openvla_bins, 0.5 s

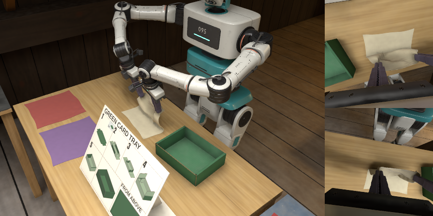R -109 -71 1470, 29 74 60, 54 39 -74, 3. L -20 6 1363, 15 63 76, -54 -59 60, 3. Base. Camera 920, 0 -81 -59

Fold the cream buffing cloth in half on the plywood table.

105 152 131 143 145 111 8 101 153 128 144 151 114 6 128 128 128
